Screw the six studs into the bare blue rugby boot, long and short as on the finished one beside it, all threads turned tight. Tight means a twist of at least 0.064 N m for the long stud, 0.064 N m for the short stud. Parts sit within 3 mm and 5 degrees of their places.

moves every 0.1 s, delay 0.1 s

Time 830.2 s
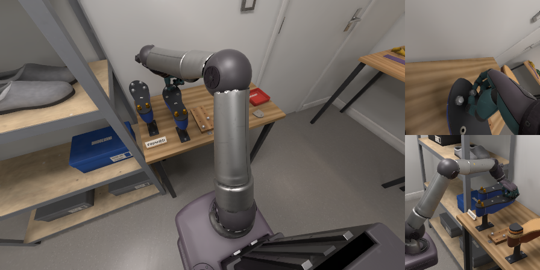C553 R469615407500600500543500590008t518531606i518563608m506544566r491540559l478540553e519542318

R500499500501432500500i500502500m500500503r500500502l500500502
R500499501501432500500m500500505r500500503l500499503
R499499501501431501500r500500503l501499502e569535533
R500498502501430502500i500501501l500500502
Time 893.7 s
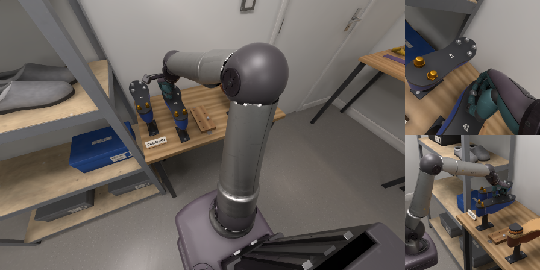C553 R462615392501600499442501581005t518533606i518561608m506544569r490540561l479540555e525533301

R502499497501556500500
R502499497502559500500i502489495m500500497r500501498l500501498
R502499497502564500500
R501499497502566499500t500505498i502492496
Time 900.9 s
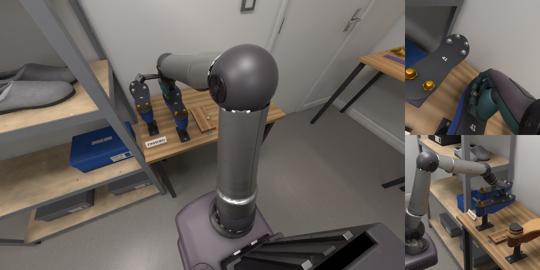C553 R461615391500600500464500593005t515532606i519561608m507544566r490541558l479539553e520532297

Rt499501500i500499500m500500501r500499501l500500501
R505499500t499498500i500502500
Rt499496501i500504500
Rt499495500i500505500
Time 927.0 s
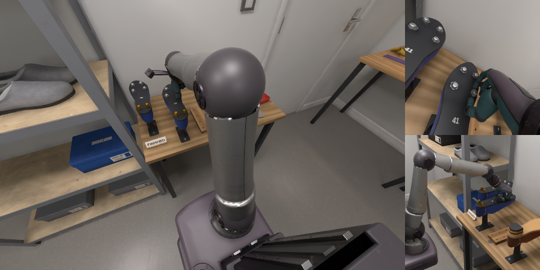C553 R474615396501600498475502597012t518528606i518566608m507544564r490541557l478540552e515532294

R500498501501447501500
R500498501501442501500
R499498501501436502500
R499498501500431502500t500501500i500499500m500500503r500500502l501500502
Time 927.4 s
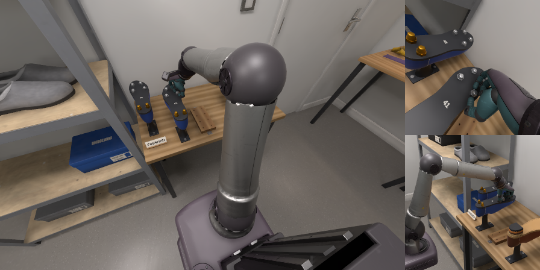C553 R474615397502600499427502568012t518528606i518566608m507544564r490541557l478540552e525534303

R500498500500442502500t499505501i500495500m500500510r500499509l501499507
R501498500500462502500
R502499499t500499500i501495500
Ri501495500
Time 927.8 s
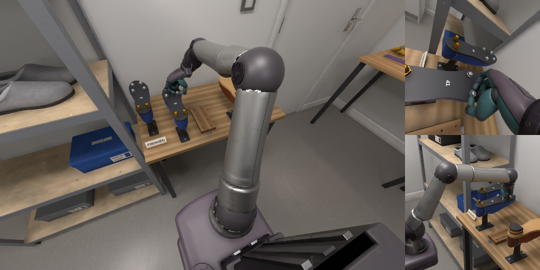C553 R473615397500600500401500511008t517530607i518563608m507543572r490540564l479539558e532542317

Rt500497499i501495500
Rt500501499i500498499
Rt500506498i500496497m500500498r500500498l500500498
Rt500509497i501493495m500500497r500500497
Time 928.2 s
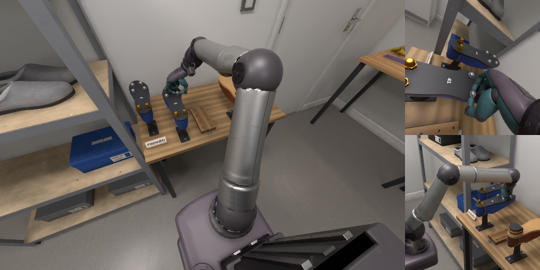C553 R473614397500600500400500505009t518528606i518560609m507544574r490540566l479539559e533543319

Rt501508497i502492495l501500497
R501500499500513500500t501508497i502490495m500500497r500500497
R501500499500533500500m500500497r500500497l501501498
R502501498500551500500m500500497l500500498
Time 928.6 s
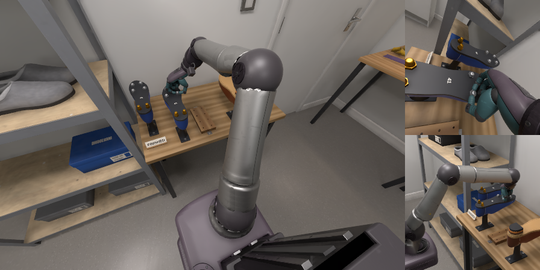C553 R473615397500600500400500508005t518532605i519560608m507544571r490540563l479539557e533542318

R502501498500562500500m500500497r500500497l500500498
R502501498500563500500
R502501498501559500500m500500497r500501497l500501498
R502501497501554501500
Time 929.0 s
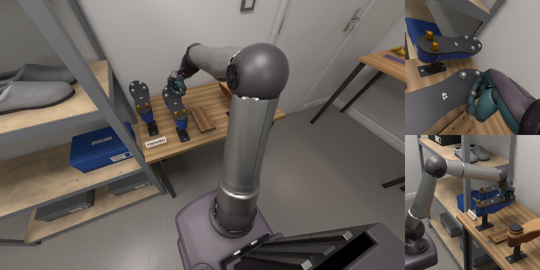C553 R474615397501600499422501563005t518532606i518560608m507544567r491540559l479540554e526535304

R501501497501551501500m500500497l500501498
R501501497501550501500r499501499l500501498
R501501497501550500500
R501501497501553500500m500501499r499501499
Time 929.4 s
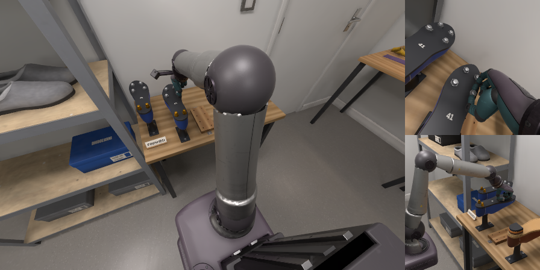C553 R474615397500600499470501595005t518533606i518561608m507544564r490541557l478541552e517532295

R501501497501557499500
R500501497501562499500
R500500497501563499500t499505498i501491496r500501499
R500500497501549499500t500502499i501496499r500501500e464518514
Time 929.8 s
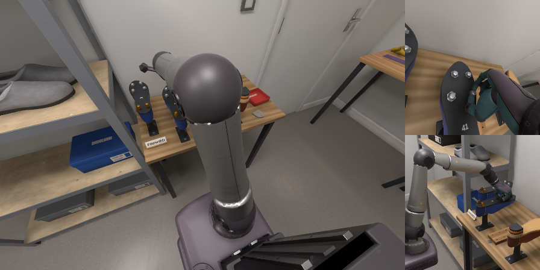C553 R474615396499600499522501598005t519533606i518561608m507545563r490542556l478542551e504534293

R500500498501527499500t500499500i500501500r500500501
R501500498500495499500t500496501i500503500r500499500
R501500499500467499500t500494502i499505500
R501500500500448500500t500495501
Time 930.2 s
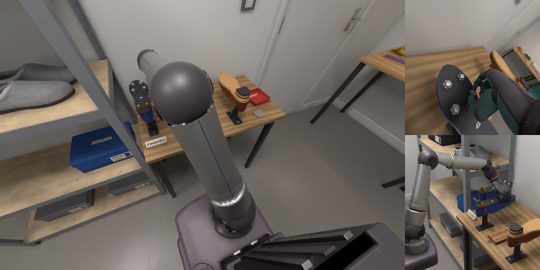C553 R474614396500600500564500577006t519532606i518561608m507545563r490542557l478542551e497538296

R501499500500441500500t500498499
R501499501501441500500i500503500m500500501r500500501l500500501
R501499501501445500500
R501499501502448500500i500503500
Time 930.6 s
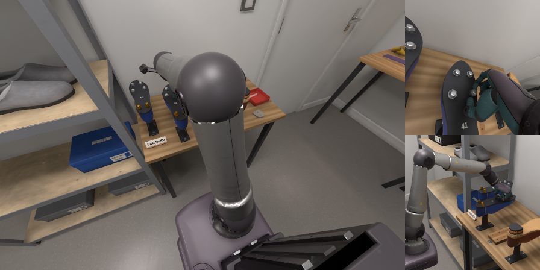C553 R474615396500600498508502600013t519527606i517566608m507545563r490541556l478541551e509533293

R501498501501450501500
R501498501501451501500
R500498501501449501500i500501501
R499499501501443501500
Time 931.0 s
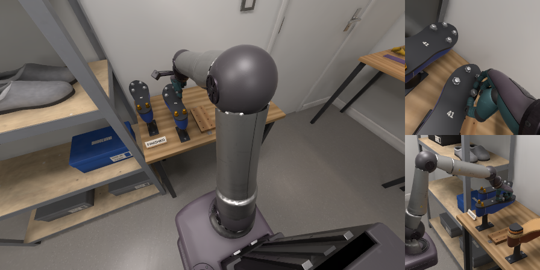C553 R474615397501600499454501589014t519527606i517567607m507545564r490541557l478541552e520532297

R499499501501438501500i500500501
R500499501500435501500
R500499500500443501500t499505501i500495500m499499510r500499509l501498508
R501499500500461501500i500495500
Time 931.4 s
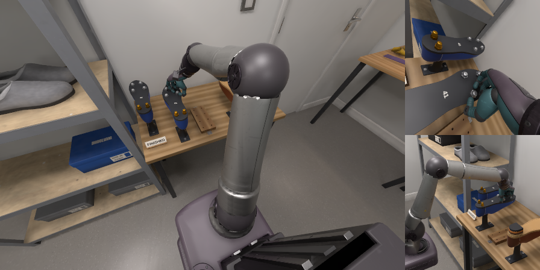C553 R473615397501600500414501551014t519527606i518568608m507545564r490541557l478541552e529537309

Ri500494500
Rt499497500i501495500m500500503
Ri501494500
Ri501494499
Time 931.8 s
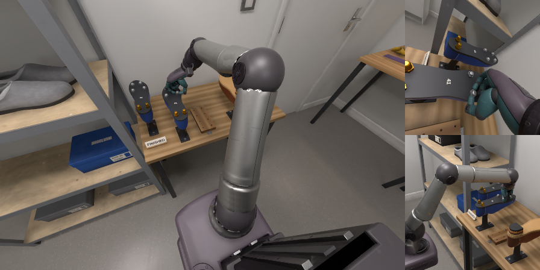C553 R474614397500600500401500511007t518531607i518562608m506543574r490540566l479539560e532542317

R501500499500510500500t500500499i500498498
R502500499500532500500t500505498i500497497m500500498r500500498l500500498
R503499498500551500500t501508497i501494496m500500497r500500497
R503499498501561500500t501509497i502492496m500500497l501500497
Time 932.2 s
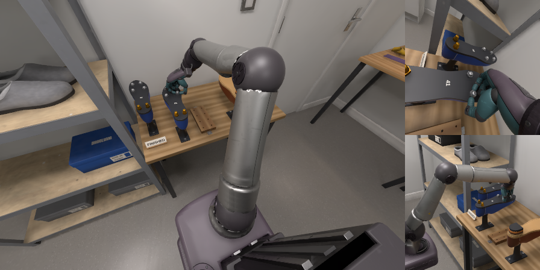C553 R473615397500600500401500516008t517528606i518559608m506543574r490540566l479539560e532540315

R503499498501562501500m500500497r500500497
R503499497501558501500t501507497i502489495m500500497r500500497l501501498
R502499497501554501500m500500497l500500498
R501499497501551501500i501489495m500500497r500500497l500500498
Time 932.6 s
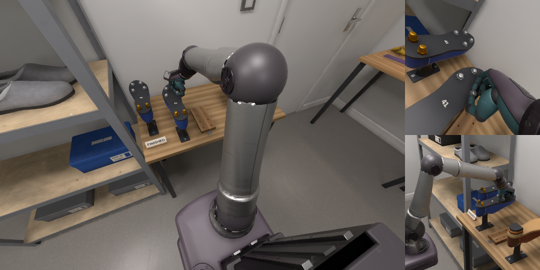C553 R474615397501600499436501577005t518532606i519560608m506543570r490540562l479540556e524533300

R501499497501550500500m500500497l500500498
R501499497501551500500
R501499497501552500500m500500497r500501497l500501498
R501499497501559499500
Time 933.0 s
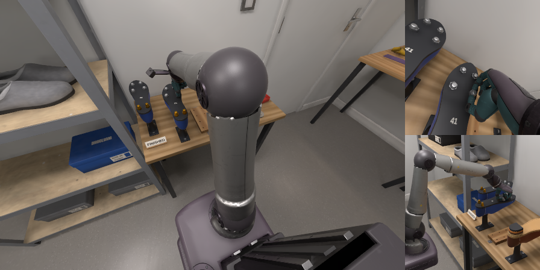C553 R474615397500600499480501598004t519533606i518560608m506543567r490540560l479540554e513532293

R501499497502563499500t500505498i502491496
R500499497502551499500t500502499i501496498m500500501r500500501
R500499498502531499500t500499500i500501500l500499501
Rt500496501i499503500
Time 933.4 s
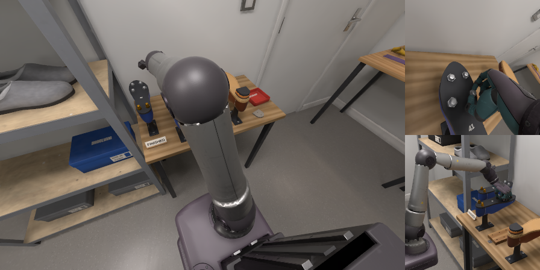C553 R474615396499600499542501591004t519533606i518560608m506543564r490541557l478541552e500536294

Rt500494502i499505500m500500501r500499501
R501499499500502500500t499494500i499506499m500500504r500499503l500500502
Rt499498499i500504499m500500506r500498503
Rt499500499i500501500m500500506r500501504
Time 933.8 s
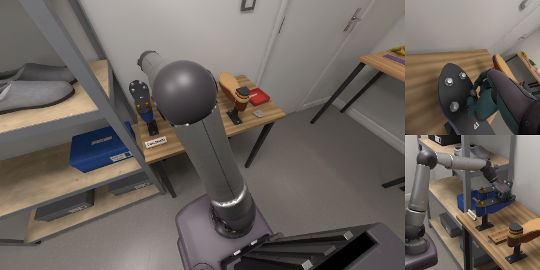C553 R474614396500600500558500582011t519528607i517564608m506543566r490540559l478540553e498537295

Rt499501500m500500505r500501504l500500502
R501499499500498500500
R501500500500479500500
R501500501500457500500r500500502l500500502
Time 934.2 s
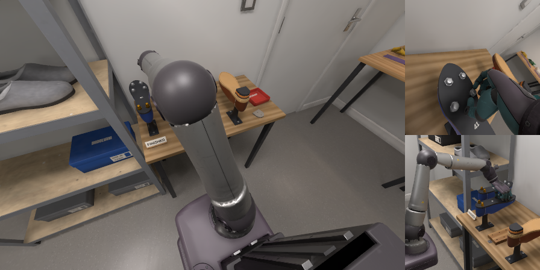C553 R474614396500600500558500582013t517527606i517567608m506543573r490540564l478540556e498537295

R502499501500445500500
R502499500500443500500
R501499500501446500500l501499502
R501499501501448500500
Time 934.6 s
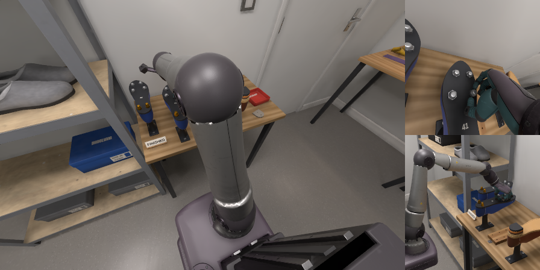C553 R474615396500600499519501598013t517527606i517566608m506543574r490540566l478540558e508533293

R501499501501450500500
R501499501501450500500
R500499501501448501500
R500498501501444501500
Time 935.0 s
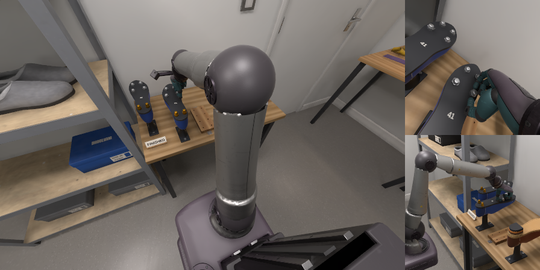C553 R474615397501600499456502590012t517527606i517566607m506543574r490540566l479539560e519532296

R499498501500439502500i500501500
R499498500500433502500
R500498500500438502500t500505500i500495500
R501498500500455502500i500495500
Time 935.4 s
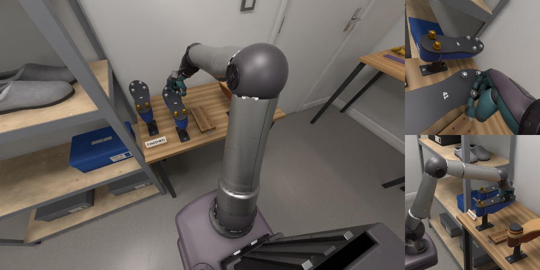C553 R473615397502600499411502545013t517527606i517567607m506543574r490540566l479539560e529537309

R502499499500474501500
Rt500498500i501495500
Ri501495500
hold
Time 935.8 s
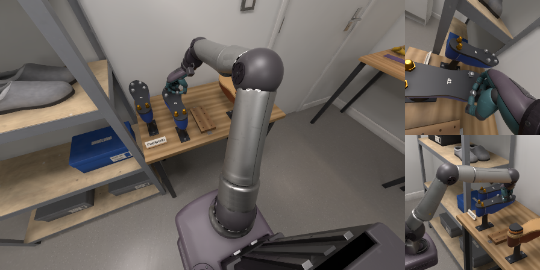C553 R473614397500600500400500508007t517531607i518562608m506543574r490540566l479539560e532542318

R501500499500510500500t500502498i500498498r500500499l500500499
R502500499500532500500t501507497i501495496m500500497r500500497l500500498
R502500499500551500500t501510496i501493495l501500497
R503499498501560500500t501508497m500500497r500500497
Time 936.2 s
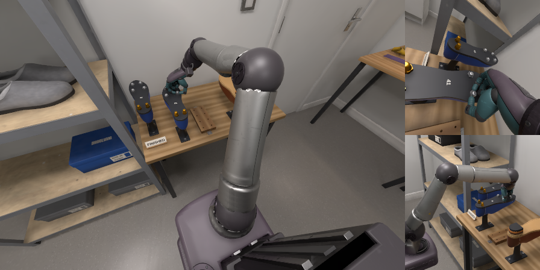C553 R473615397500600500401500512007t517530606i518560608m506543574r490540566l479539559e532541316

R503499498501562500500t501508497i502491496m500500497r500500497l501501497
R502499498501558500500i502490496m500500497
R502499498501554501500m500500497r500500497l500500498
R501499497501551501500m500500497r500500497l500500498
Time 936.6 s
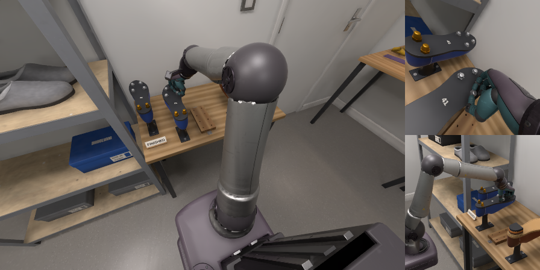C553 R474615397501600499433502574005t518533606i519561607m506543569r491540562l479540555e524534301

R501499497501550501500
R501499497501550500500t500507497m500500497r499501497l500501498
R501499497501551500500
R501500497501557499500
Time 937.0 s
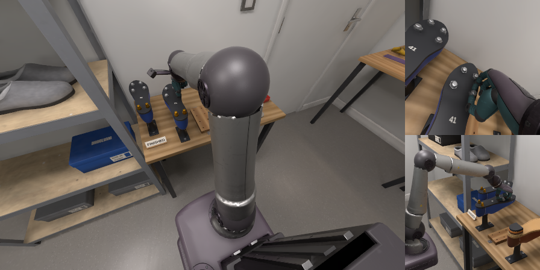C553 R474615397500600498482501598004t518533606i519561608m506543566r491540559l479540553e514532293

R501499497502563499500t500505498i501491496m500501499r500501499l500501499
R500499497502553499500t500502499i501496498l500500499
R500499498502532499500t500499500i500501500m500500501r500500501l500500501
R501499499501497499500t500497500i500503500r500499501l500499501
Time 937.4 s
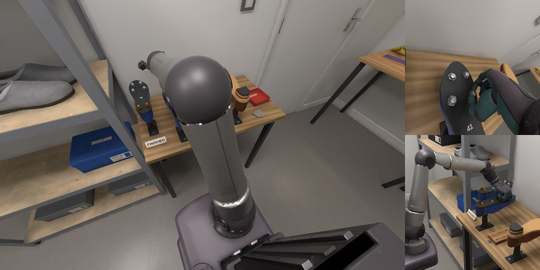C553 R474614396500600499543501590005t518533606i518561608m506544564r490541557l478541552e501535294

R501500500500465500500t500495500i500505500
R502499500500448500500t500495500i500504500
R502499500501444500500t500498500
R501499500501447500500
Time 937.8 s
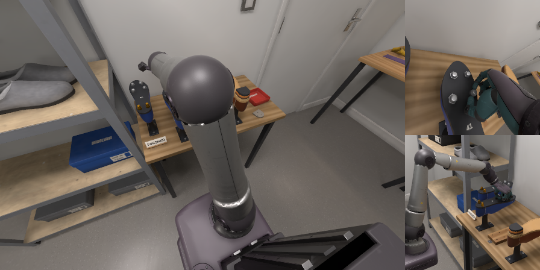C553 R474615396500600499525501597011t518528606i519565608m506543565r490541558l478540553e505534293

R500499501501449500500i499501500
R501499501501451500500
R501498501501451501500
R501498501501448501500i500501501
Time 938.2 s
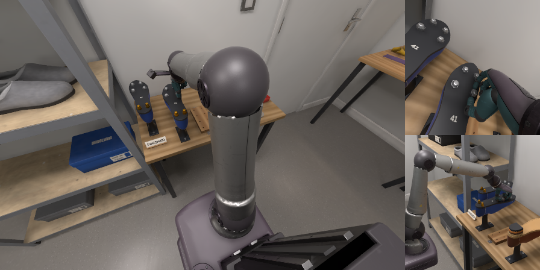C553 R474615396501600499474502597012t518528606i518566607m506543565r490541558l478540553e517532295

R500498501501443501500
R499498501501438501500
R499498501500432502500i500501501
R500498500500437502500t499505501i500496501m500500509r500500508l501499507
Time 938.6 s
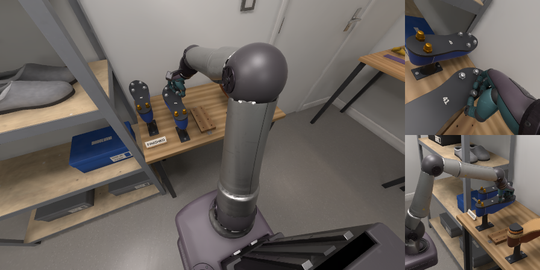C553 R474615397502600499420502560012t518528606i518566608m506543565r490541558l478540553e526535305

R501499500500455502500i500495500
R502499499500475501500t499500500i500494499
R501500499500489500500i501494499
Ri501495500
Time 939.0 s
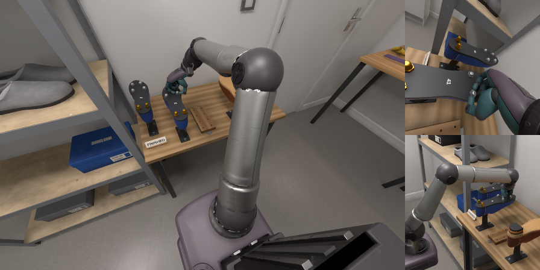C553 R473614397500600500400500508007t518531607i518562608m506543573r490540566l479539559e532542318

Ri500499500
R501500499t500504499i500497498m500500499r500500499l500500499
Rt501508497i501494496m500500497r500500497l500500497
Rt501509496i501492495l501500497
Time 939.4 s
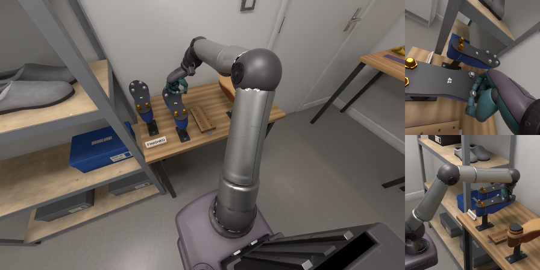C553 R473614397500600500400500505008t517529606i518560608m506543574r490541566l479539560e532543319

R501499499500509500500t501507497m500500497r500500497
R501500499500530500500t501508497i502490495m500500497r500500497l501501497
R502500499500550500500m500500497
R502500498501560500500t500508497m500500497r500500497
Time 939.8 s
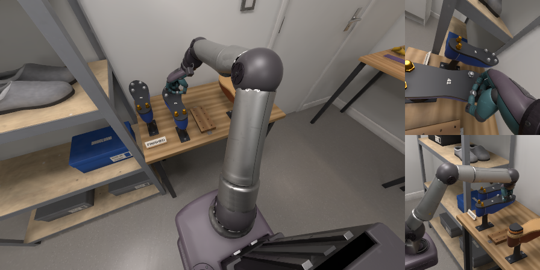C553 R473615397500600500401500515005t518532606i518560608m506543570r490540562l479539556e532541316

R502500498501561500500m500500497r500500497l500500498
R502500498501558501500
R502500497501554501500m500500497r500501497l500500498
R502500497501551501500
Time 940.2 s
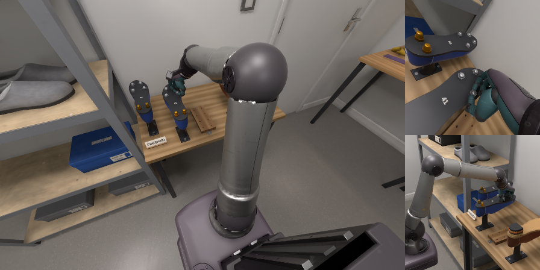C553 R474615397501600499431501572005t518532606i518560608m506544566r490540559l479540553e524534302

R501500497501550500500
R501500497501550500500m500501498r499501499l500501499
R501500497501550500500
R501500497501555500500
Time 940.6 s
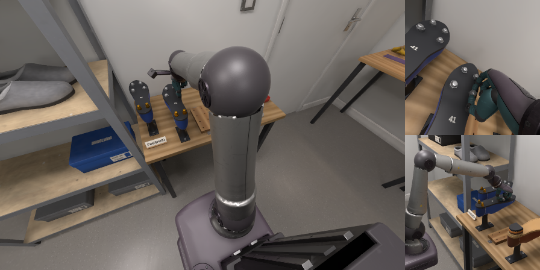C553 R474615397500600499480501598005t518533606i518561608m506544564r490541557l479540552e514532293

R501500497501562499500t500507497r500501499
R501500497501554499500t500503499i501495498
R500500497501535498500t499500500i500501500r500499500
R501500498501503499500t500497500i500502500r500499500
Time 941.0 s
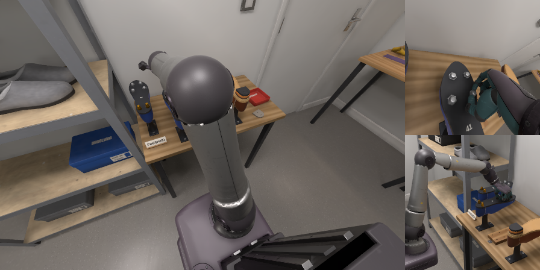C553 R474615396499600499540501591005t518533606i518561608m506545563r490542556l478541551e502535293

R501500499500470499500t499495500i499504500
R501500500500450500500t500495501i499504500
R501499500500445500500t500497500
R501499501501446500500
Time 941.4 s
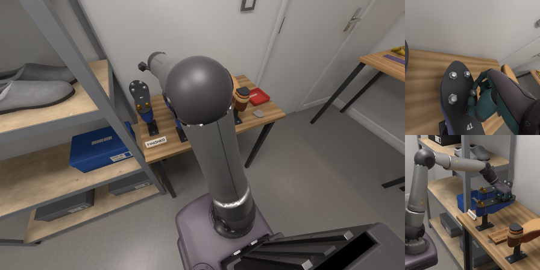C553 R474615396500600499526501596011t518528606i518564608m506545563r490541556l478541551e505534293

R500499501501449500500i500502501
R501499501501450500500
R501499501501451500500i500502501
R501499501501449501500
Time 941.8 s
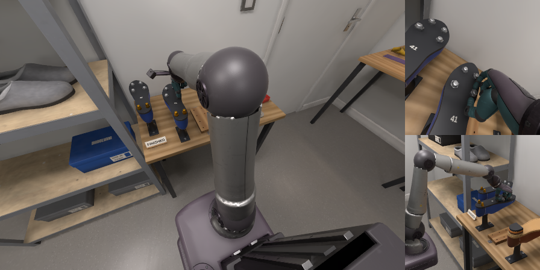C553 R474615396501600499469502595013t518527606i518566607m506545563r490541556l478541551e516532295

R500499501501445501500
R499499501500440501500
R498499500500433501500
R499499500499434502500t499505501i500496501m500499512r500499510l501498508
